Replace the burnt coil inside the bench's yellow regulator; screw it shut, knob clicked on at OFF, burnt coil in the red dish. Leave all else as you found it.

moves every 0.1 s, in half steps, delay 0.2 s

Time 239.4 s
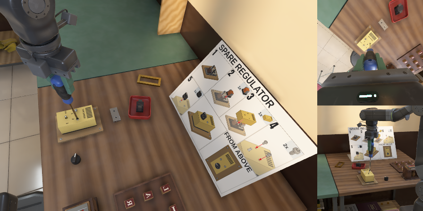C554 R449601330501600500596499471031e388521263

R500496500500408500500
R498498499501390498500
R498498499500388500500
R498498499500388500500
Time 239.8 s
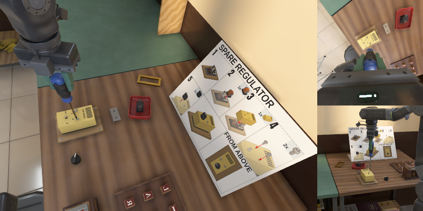C554 R449600330500600500598500518031e388521263

R500498500500388500500
R498498499500386500500
R498498499500386500500
R498498499500388500500
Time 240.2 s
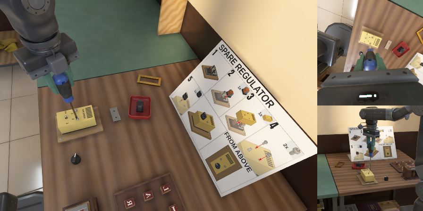C554 R449599330500600500551500586031e389521263

R499498498500388500500
R499500498500386500500
R498498499500386500500
R498498499500388500500
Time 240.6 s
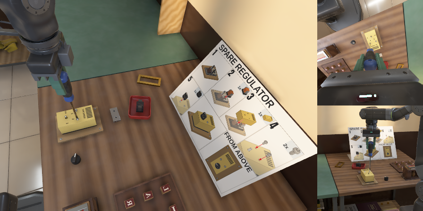C554 R449599330500600500467500594031e389521263

R498498499500388500500
R498498499500386500500
R498498499500386500500
R499500498501386498500
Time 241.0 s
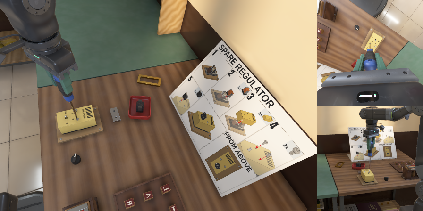C554 R449599330500600500407500536031e389521263

R499500498501386498500
R498498499500388500500
R498498499500388500500
R498498499500386500500
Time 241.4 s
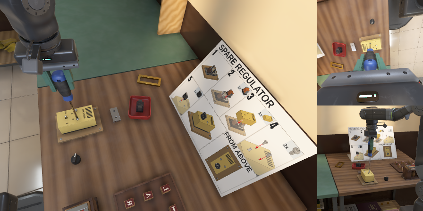C554 R449600330500600500412500452031e389521263

R498498499501394498500
R498498499501436498500
R499498498500478500500
hold
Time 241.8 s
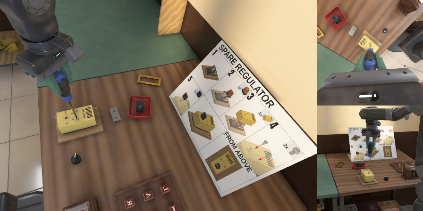C554 R449600330500600500472500404031e388521263

hold
R498506501
R498514501500508500500
R498510499500548500500
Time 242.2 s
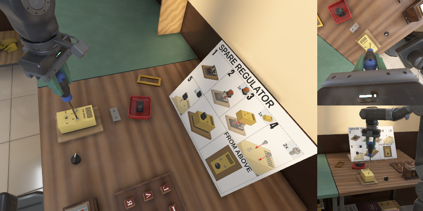C554 R449600330500600500476500403031e389521263

R498504499500590500500
R498502499500610500500
R498502499500614500500
R498502499500614500500
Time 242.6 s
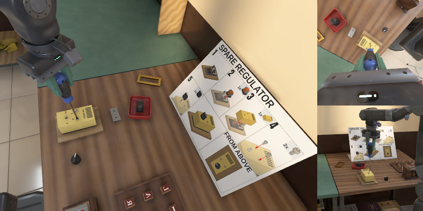C554 R449601331500600500436500423031e389521264

R498502499500614500500
R498502499500614500500
R499502498500614500500
R499502498500616500500
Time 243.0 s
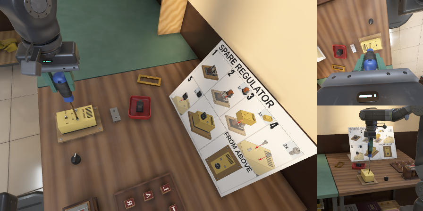C554 R449601331500600500400500499031e389521264

R496502499500616500500
R496502499500614500500
R498502499500614500500
R498502499500614500500
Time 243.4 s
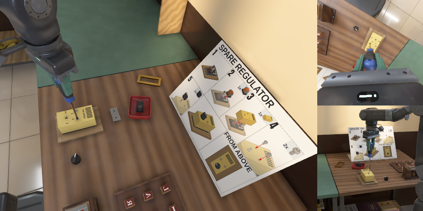C554 R449601331500600500435500576031e389521263

R498502499500614500500
R499502498500614500500
R499502498500614500500
R496502499500616500500
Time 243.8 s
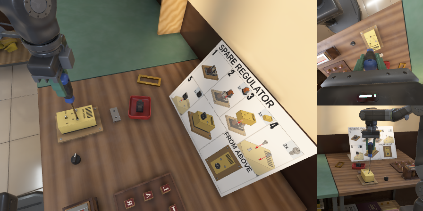C554 R449601331500600500515500599031e389521264

R496502499500616500500
R498502499500614500500
R498502499500614500500
R498502499500614500500
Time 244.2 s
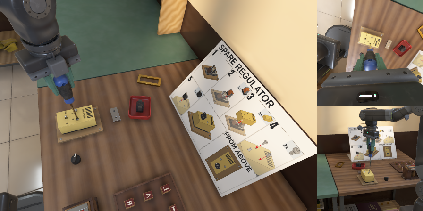C554 R449601331500600500585500552031e389521264

R499502498500606500500
R499502498500566500500
R496502499500524500500
hold
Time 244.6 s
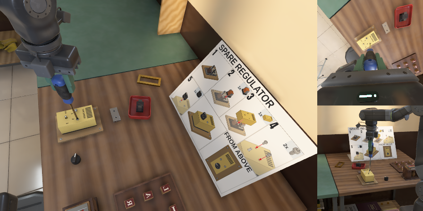C554 R449601331500600500597500476031e389521264

hold
R498494499
R498488499500492500500
R499490498500452500500
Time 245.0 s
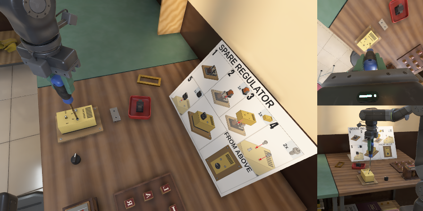C554 R449601331501600500596499472031e389521263

R499496498500410500500
R498498499500392500500
R498498499500388500500
R498498499500386500500
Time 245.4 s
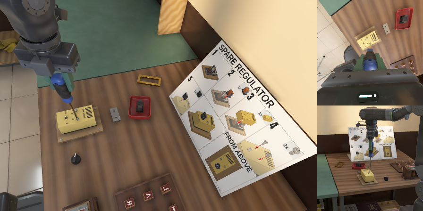C554 R449600331500600500598500518031e389521263

R499498498500386500500
R499498498500388500500
R498498499500388500500
R498498499500386500500
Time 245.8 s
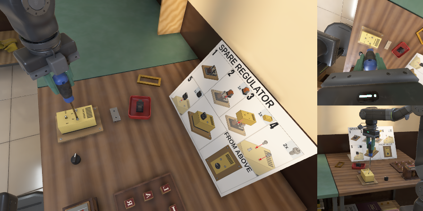C554 R449600331500600500550500586031e389521263

R498498499500386500500
R499498498500388500500
R499500498498388499500
R498500499498386499500
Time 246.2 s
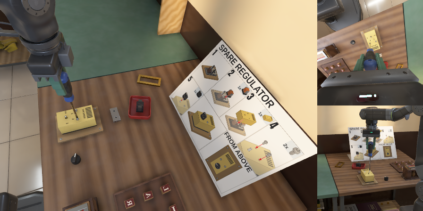C554 R449600331500600501467499594031e389521263

R498498499500386500500
R498498499500388500500
R498498499500388500500
R498498499500386500500
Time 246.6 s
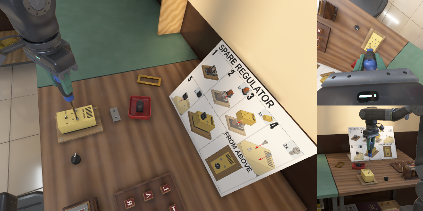C554 R449600330500600500407500536031e389521263

R498498499500386500500
R498498499501386498500
R498498499501388498500
R499498498500388500500
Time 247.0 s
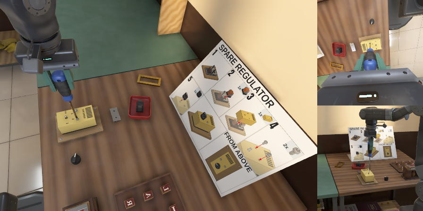C554 R449600331500600500412500452031e389521263

R498500499500394500500
R498506499500434500500
R498512499500486500500
R499508498500544500500
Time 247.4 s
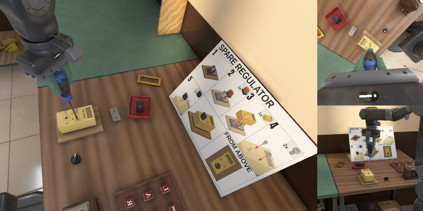C554 R449600331500600500472500404031e389521263

R498502499502590501500
R498502499502610501500
R498502499500614500500
R498502499500614500500
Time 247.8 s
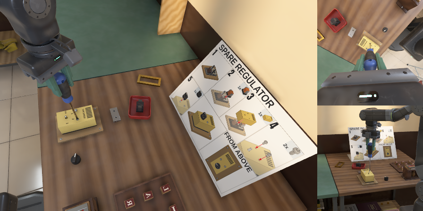C554 R449601330500600500436500424031e389521263

R498502499500614500500
R498502499502614501500
R498502499502614501500
R498502499500614500500
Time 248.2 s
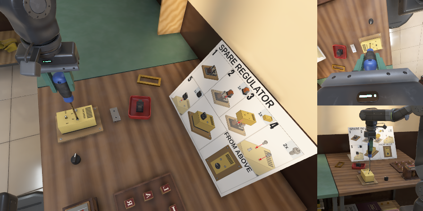C554 R449601331500600500400500499031e389521263

R498502499500614500500
R498502499500614500500
R498502499500616500500
R498502499500616500500
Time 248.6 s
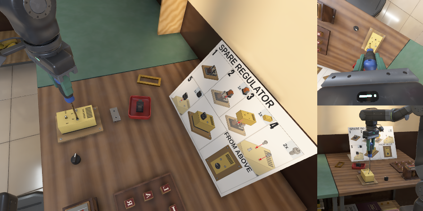C554 R449601331500600500435500576031e389521263

R499502498500614500500
R499502498500614500500
R498502499500614500500
R498502499500614500500
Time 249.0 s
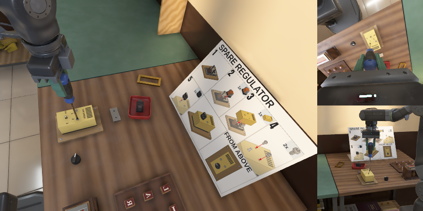C554 R449601331500600500516500599031e389521263

R498502499500614500500
R498502499500614500500
R498502499500614500500
R498502499500614500500
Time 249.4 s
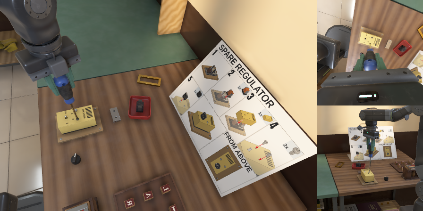C554 R449601331500600500586500552031e389521264

R498502499500606500500
R498502499500566500500
R496502499500524500500
hold
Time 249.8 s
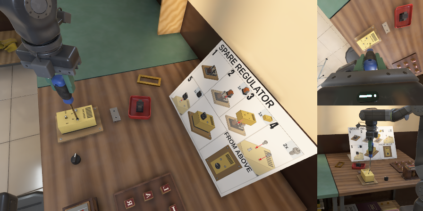C554 R449601331500600500597500476031e389521264

hold
R499494498
R499488498500492500500
R498490499500452500500
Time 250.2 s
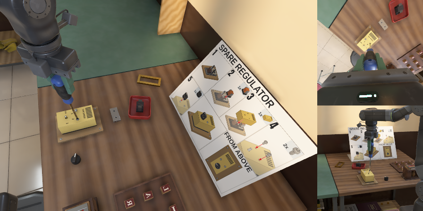C554 R449601331500600500596499471031e389521263

R498496499500408500500
R498498499500390500500
R498498499500388500500
R498498499500388500500
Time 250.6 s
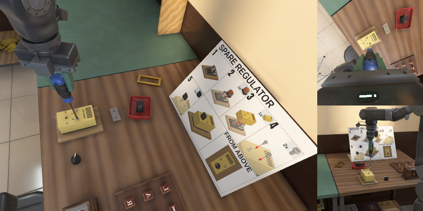C554 R449600331500600500598500518031e389521263

R499498498500386500500
R499498498500386500500
R498498499500388500500
R498498499500388500500
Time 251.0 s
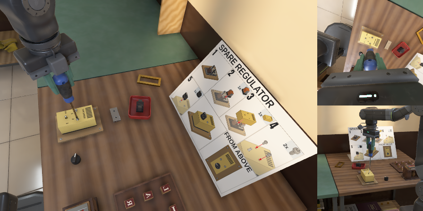C554 R449600331500600500550500586031e389521263

R498498499500386500500
R499498498500386500500
R499500498500388500500
R498500499498388499500
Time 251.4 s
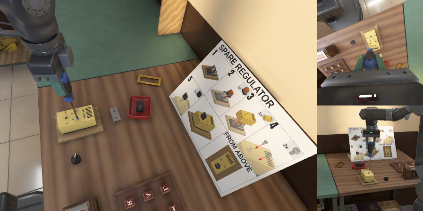C554 R449600331500600500467500594031e389521263

R498498499498386499500
R498498499500386500500
R498498499502386501500
R498498499500388500500
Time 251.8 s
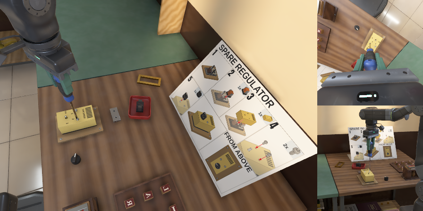C554 R449600331500600499407500536031e389521263

R500498500501388498500
R498498499501386498500
R499498498500386500500
R498498499500386500500
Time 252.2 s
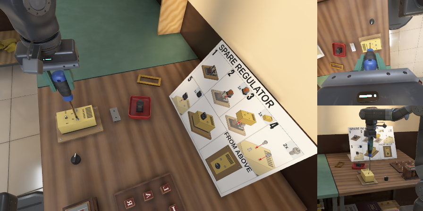C554 R449600331500600500412500452031e389521263

R498500499500396500500
R498506499500436500500
R498512499500486500500
R499508498500544500500
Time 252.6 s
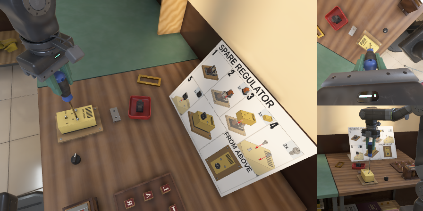C554 R449600331500600500472500404031e389521263

R498502499500590500500
R498502499500610500500
R498502499500614500500
R499502498502616501500
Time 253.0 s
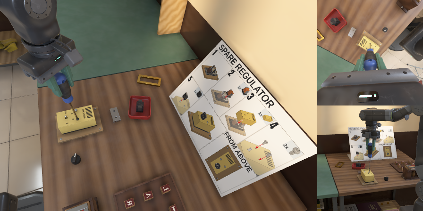C554 R449601331500600500436500423031e389521264

R499502498502616501500
R498502499500614500500
R498502499500614500500
R498502499500616500500
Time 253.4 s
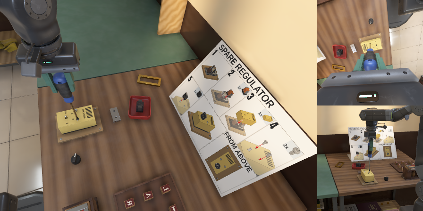C554 R449601330500600500400500499031e389521264

R498502499500616500500
R498502499500616500500
R498502499500616500500
R498502499500614500500
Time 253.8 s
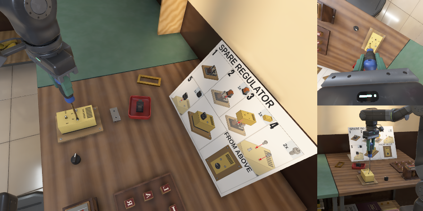C554 R449601331500600500435500576031e389521264

R498502499500614500500
R496502499500616500500
R496502499500616500500
R498502499500614500500
